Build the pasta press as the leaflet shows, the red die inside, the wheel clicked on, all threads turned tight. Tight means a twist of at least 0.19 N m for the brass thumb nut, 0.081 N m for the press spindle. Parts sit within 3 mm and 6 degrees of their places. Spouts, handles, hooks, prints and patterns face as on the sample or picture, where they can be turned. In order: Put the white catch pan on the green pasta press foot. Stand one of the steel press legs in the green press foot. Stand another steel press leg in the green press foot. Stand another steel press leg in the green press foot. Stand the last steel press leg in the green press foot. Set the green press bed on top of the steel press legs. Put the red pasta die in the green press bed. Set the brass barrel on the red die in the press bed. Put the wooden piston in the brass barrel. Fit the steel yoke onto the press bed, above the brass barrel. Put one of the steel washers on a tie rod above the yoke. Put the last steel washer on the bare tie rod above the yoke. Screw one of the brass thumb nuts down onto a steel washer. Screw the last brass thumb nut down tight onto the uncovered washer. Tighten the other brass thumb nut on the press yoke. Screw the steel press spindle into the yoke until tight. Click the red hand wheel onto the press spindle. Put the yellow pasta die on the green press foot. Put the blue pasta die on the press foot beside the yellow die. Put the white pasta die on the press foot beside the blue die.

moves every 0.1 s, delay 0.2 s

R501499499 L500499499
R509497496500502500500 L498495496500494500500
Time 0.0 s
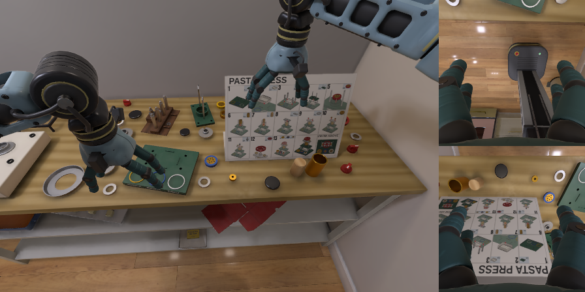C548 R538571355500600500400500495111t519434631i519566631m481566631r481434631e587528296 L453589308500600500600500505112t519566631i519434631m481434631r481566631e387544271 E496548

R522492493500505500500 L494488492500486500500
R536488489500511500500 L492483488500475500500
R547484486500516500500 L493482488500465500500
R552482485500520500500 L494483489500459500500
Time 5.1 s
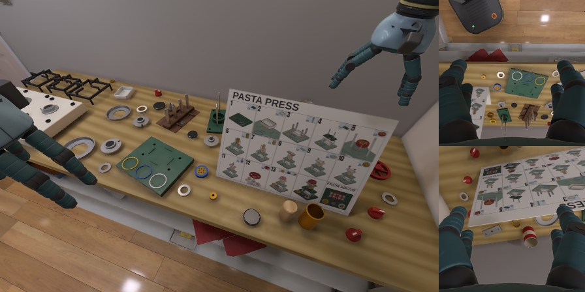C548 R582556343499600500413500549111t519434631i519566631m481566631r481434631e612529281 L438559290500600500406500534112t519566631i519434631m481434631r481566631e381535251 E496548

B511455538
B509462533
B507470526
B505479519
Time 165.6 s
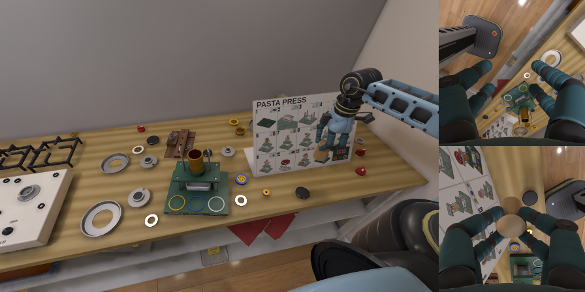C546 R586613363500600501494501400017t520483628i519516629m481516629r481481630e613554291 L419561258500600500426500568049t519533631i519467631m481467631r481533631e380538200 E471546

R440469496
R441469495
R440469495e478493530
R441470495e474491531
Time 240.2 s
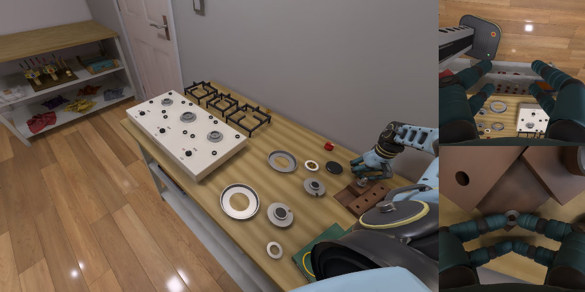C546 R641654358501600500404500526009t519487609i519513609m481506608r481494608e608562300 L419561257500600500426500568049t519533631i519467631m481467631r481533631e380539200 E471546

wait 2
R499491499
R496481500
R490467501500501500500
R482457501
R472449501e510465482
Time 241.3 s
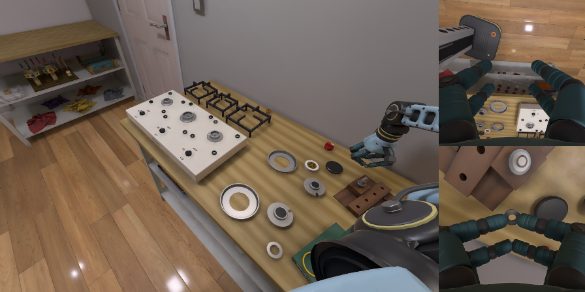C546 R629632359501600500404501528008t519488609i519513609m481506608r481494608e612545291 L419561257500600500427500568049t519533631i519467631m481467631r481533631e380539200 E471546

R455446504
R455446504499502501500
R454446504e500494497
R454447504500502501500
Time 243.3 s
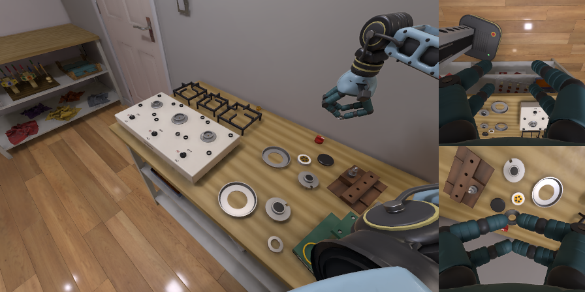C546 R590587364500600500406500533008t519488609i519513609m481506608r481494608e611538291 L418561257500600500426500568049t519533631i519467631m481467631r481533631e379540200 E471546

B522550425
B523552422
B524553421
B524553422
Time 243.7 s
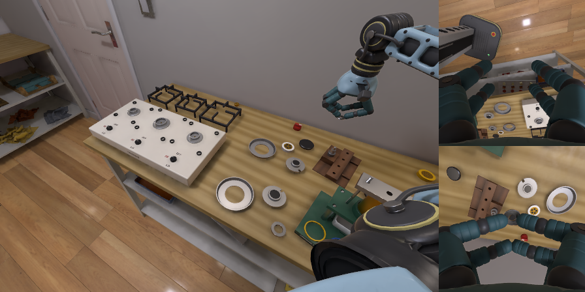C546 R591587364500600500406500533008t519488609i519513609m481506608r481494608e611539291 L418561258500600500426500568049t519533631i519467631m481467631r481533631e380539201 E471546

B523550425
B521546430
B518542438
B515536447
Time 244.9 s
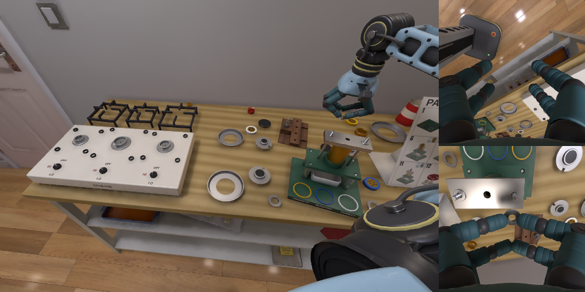C546 R591587364500600500406500533008t519488609i519513609m481506608r481494608e611538290 L419561257500600500426500568049t519533631i519467631m481467631r481533631e380539200 E471546

hold
hold
hold
hold
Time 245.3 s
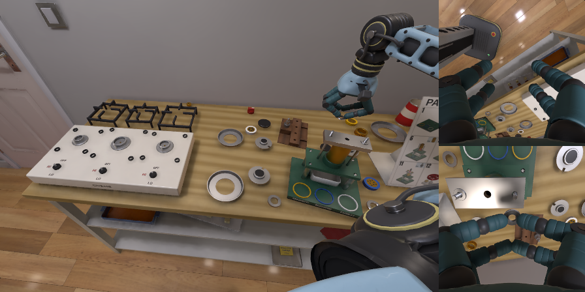C546 R591587364501600500406501533008t519488609i519513609m481506608r481494608e612538291 L419561257500600500427500568049t519533631i519467631m481467631r481533631e380539200 E471546

R500507500
R499515502
R498520503
R498519503
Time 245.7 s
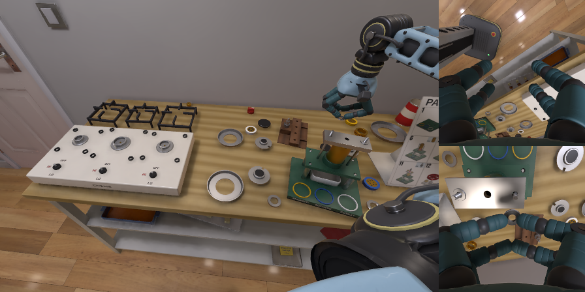C546 R591589364501600500406501533008t519488609i519513609m481506608r481494608e611539291 L419561257500600500426500568049t519533631i519467631m481467631r481533631e380539200 E471546

R499512501
hold
hold
Rt500502499
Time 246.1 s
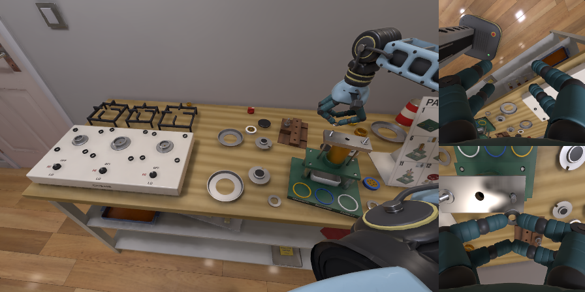C546 R590595365500600500406501533008t519488609i519513609m481506608r481494608e611540292 L419561257500600500427500568049t519533631i519467631m481467631r481533631e380539200 E471546

hold
R499500498
R497503492
R495506487
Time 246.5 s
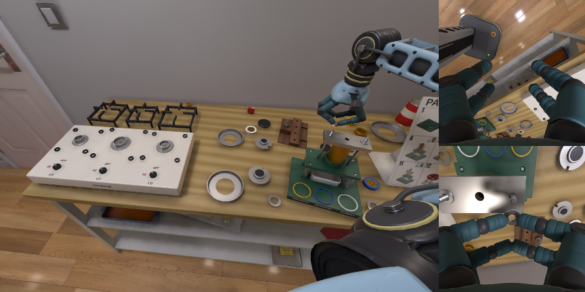C546 R590595365501600500406501533008t519488609i519513609m481506608r481494608e611540292 L419561257500600500426500568049t519533631i519467631m481467631r481533631e380539200 E471546

R495507487
R497506492
R499506496
R500507499
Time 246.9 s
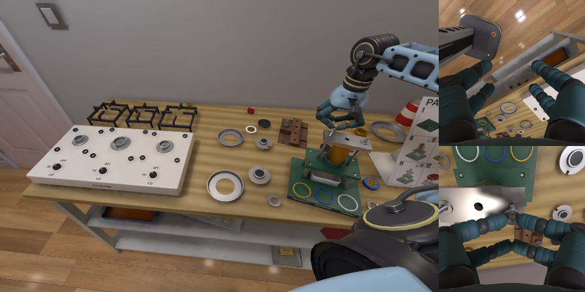C546 R589597362501600500406501533008t519488609i519512609m481506608r481494608e612537289 L419561257500600500426500568049t519533631i519467631m481467631r481533631e380539200 E471546

R500505499
hold
hold
hold
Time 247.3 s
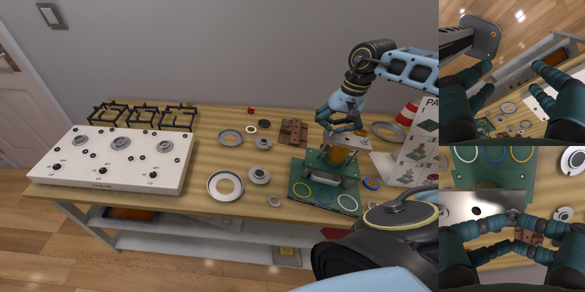C546 R589599362501600500406501533008t519488609i519512609m481506608r481494608e612537289 L419561257500600500427500568049t519533631i519467631m481467631r481533631e380539200 E471546

R500504499
R500509499
R500511499
R500508499t500502499i500496498m500498499
R500504498t500501500i500499500m500499500r500501500
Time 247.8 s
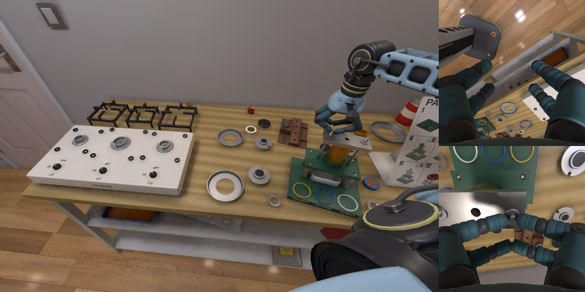C546 R589601362501600500406501533008t519488609i519512609m481506608r481494608e612538290 L419561257500600500426500568049t519533631i519467631m481467631r481533631e380539200 E471546

Rt500499500i500501500m500501500r500499500
Rt500496500i500504500m500503500r500497500
R500500499i500504500m500504500r500496500
Rt500499500m500504500r500496500
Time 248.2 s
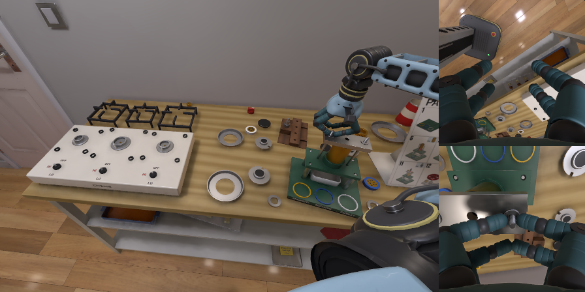C546 R589603362501600500406501533009t519487609i519513609m481507609r481493609e612538290 L419561257500600500426500568049t519533631i519467631m481467631r481533631e380539200 E471546

Ri500499500m500506500r500495500
Ri500499500r500496500
Rr500497500
hold
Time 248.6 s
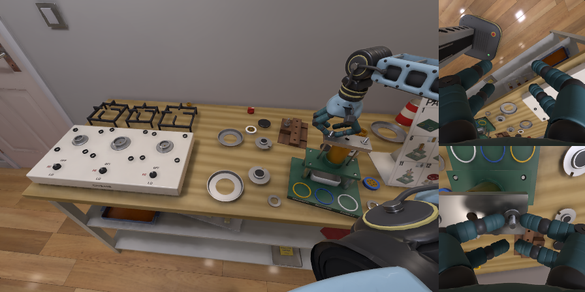C546 R589603362501600500406501533014t519485609i519515609m481512609r481488609e612538290 L419561257500600500426500568049t519533631i519467631m481467631r481533631e380539200 E471546

hold
R500485499
R500473499
R500473498
hold
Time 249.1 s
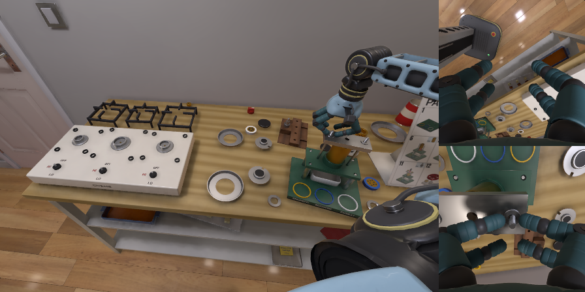C546 R589600362501600500406501533013t519485609i519515609m481515609r481486609e612537289 L419561257500600500426500568049t519533631i519467631m481467631r481533631e380539200 E471546

hold
hold
hold
Rt500498503i500502503m500502503r500498503
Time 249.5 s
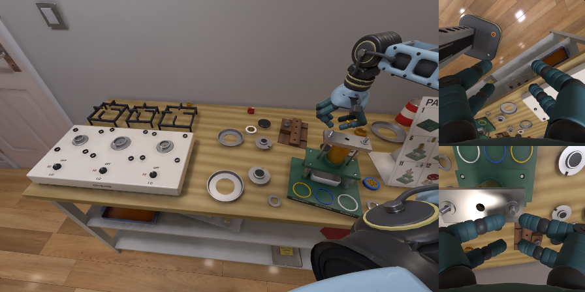C546 R589595362501600500406501533013t519485609i519515609m481515609r481486609e612537289 L419561257500600500427500568049t519533631i519467631m481467631r481533631e380539200 E471546

Rt500488513i500512513m500512514r500487514
Rt500471521i500531522m500531522r500469522
Rt500460518i500543519m500543519r500457519
R500499499t500463508i500538509m500538509r500462509
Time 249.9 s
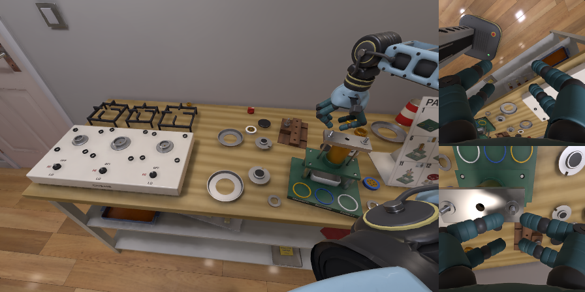C546 R589595362501600500406501533027t519478618i519522617m481521617r481479617e612537289 L419561257500600500427500568049t519533631i519467631m481467631r481533631e380539200 E471546

Ri500524501
Rt500490499m500512499r500488499
hold
hold
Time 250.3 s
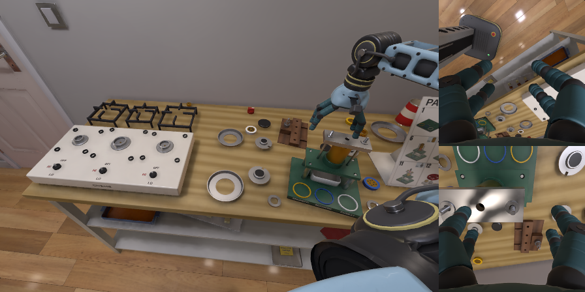C546 R589595362501600500406501533111t519436631i519563632m481562631r481437631e612537289 L419561257500600500426500568049t519533631i519467631m481467631r481533631e380539200 E471546

R506486495500494500500t500512500i500488500m500488500r500512500
R515475490500487500500t500512500i500488500m500488500r500512500
R530471481501477500500t500510499i500489499m500489499r500511499
R543477472501469500500t500510499i500490499m500490499r500510499
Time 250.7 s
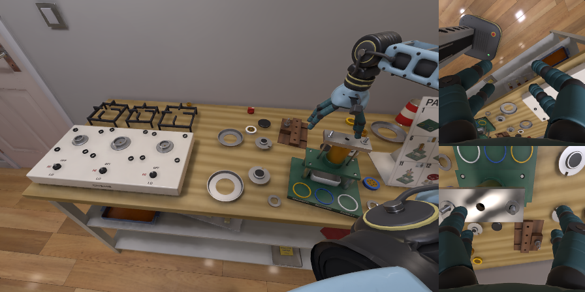C546 R590593361500600500404501530102t519441632i519560632m481560632r481440632e612535287 L419561257500600500426500568049t519533631i519467631m481467631r481533631e380539200 E471546

R552486467501463500500t500511500i500489500m500489500r500511500
R556492465501461500500t500512500i500488500m500488500r500512500e507492459
R557497465501460499500t500512500i500488500m500488500r500512500
R557499465501460500500t500512500i500488500m500488500r500512500
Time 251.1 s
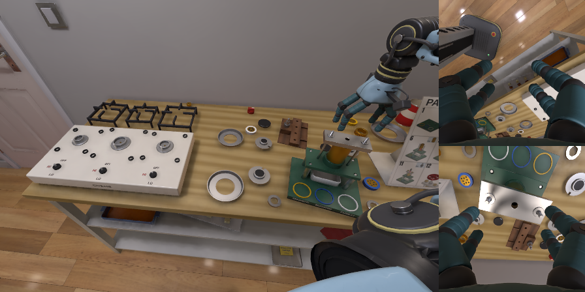C546 R604586353500600501400500493076t519455631i519547631m481547631r481453631e614529274 L419561257500600500426500568049t519533631i519467631m481467631r481533631e380539200 E471546

R557500465501460500500t500512500i500488500m500488500r500512500
R557499465501460500500t500510500i500488500m500488500r500512500
R558499465501460499500t500505500i500495500m500495500r500505500
R558501465500460499500t500503500i500495500m500495500r500505500
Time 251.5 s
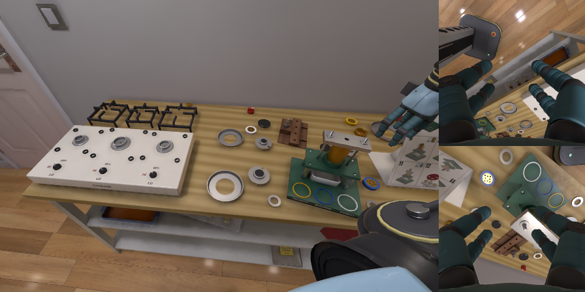C546 R624586341498600503415500448047t519470631i519533631m481533631r481467631e615530262 L418562258500600500427500568049t519533631i519467631m481467631r481533631e380539200 E471546

R556508466500461500500t500503499i500496499m500496499r500504499e504514487
R552518468500461500500t500506499i500491498m500491498r500509498e505518491
R544533473500460500500t500502500i500497500m500498500r500503500
R534546479500460500500t500499501i500501501r500500501
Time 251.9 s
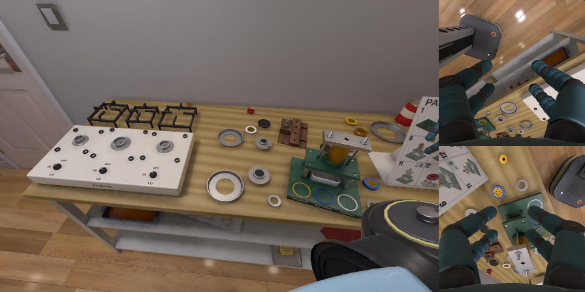C546 R643587329496600503448500415035t519475631i519526631m481527631r481473631e616534257 L419561258500600500426500568049t519533631i519467631m481467631r481533631e380539201 E471546

R521557488500460500500r500498501
R510562494500460500500t500498500
R504565498500460500500
R500565499500460500500e505525515
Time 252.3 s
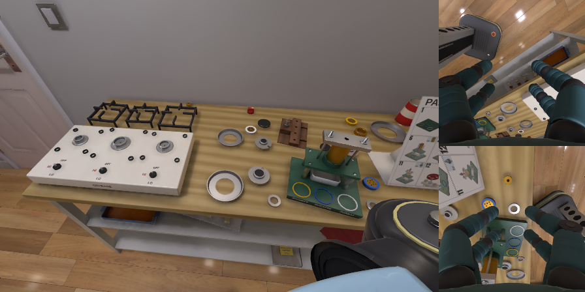C546 R654603323493600501492500400033t519475631i519525631m481525631r481475631e618541258 L418561258500600500427500568049t519533631i519467631m481467631r481533631e379539201 E471546

R500564500500461500500e503525516
R500561500500463500500e502523519
R500553499500469500500e501520518
R500542499500477500500e500516515
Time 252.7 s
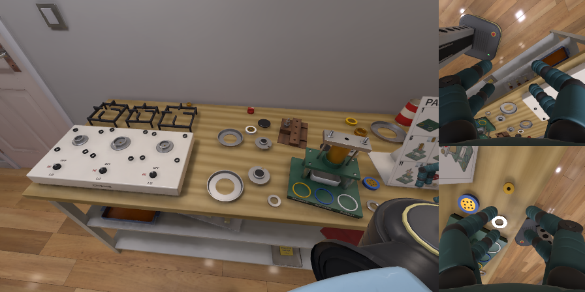C546 R655626323493600497539500408035t519474631i519526631m481525631r481475631e619550264 L418561258500600500427500568049t519533631i519467631m481467631r481533631e380539200 E471546

R499525499500487499500
hold
R499502499
hold
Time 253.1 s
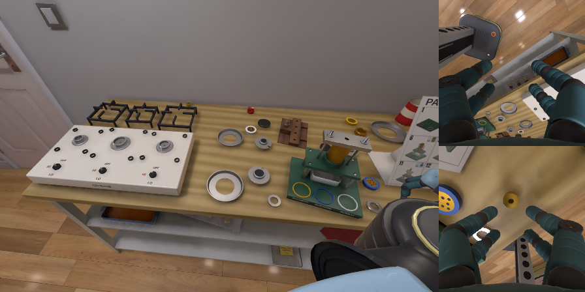C546 R655640322494600495561500421035t519474631i519526631m481525631r481475631e619554267 L418561258500600500426500568049t519533631i519467631m481467631r481533631e379539200 E471546

hold
R499507499500500501500
R499514499
R499519499
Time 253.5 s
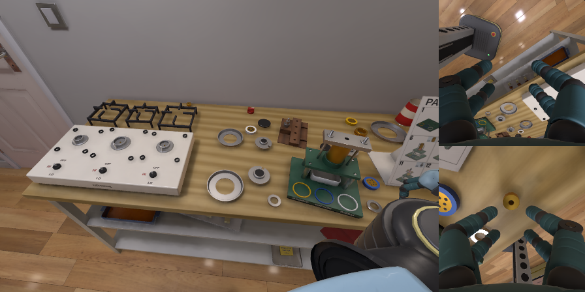C546 R655641322494600495562500421035t519474631i519526631m481525631r481475631e619554268 L418561258500600500426500568049t519533631i519467631m481467631r481533631e380539201 E471546

R500519499
R500515499
R500511500
hold
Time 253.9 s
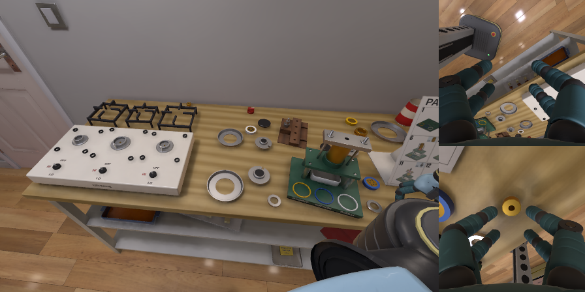C546 R655647322493600495562500421035t519474631i519526631m481525631r481475631e619556271 L418561258500600500427500568049t519533631i519467631m481467631r481533631e380539201 E471546

hold
hold
Rt500505500i500494500m500495500r500505500
hold
